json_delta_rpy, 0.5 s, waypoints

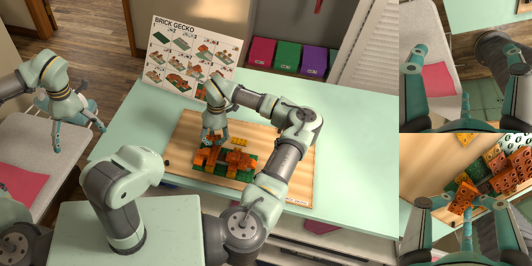R 507 -219 88, -5 2 -100, -100 -1 5, 27, tips 0 -30 147, 14 12 144, -11 12 143. L 450 219 235, 0 0 -100, 0 -100 0, 142, tips 0 82 147, 71 -41 147, -71 -41 147. Base. Camera -209 -106 970, 65 -6 -76, -7 -100 2

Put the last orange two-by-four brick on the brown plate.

{"right": {"position": {"x": -41.9, "y": -15.3, "z": -0.2}, "rotation": {"roll": -1.5, "pitch": 2.1, "yaw": -20.7}, "grip": 0.09, "thumb": {"thumb_x": 0.0, "thumb_y": 13.2, "thumb_z": -4.8}, "index": {"index_x": -3.6, "index_y": -6.8, "index_z": -2.5}, "middle": {"middle_x": 3.4, "middle_y": -7.6, "middle_z": -2.8}}, "left": {"position": {"x": 0.1, "y": -0.3, "z": 0.0}}}
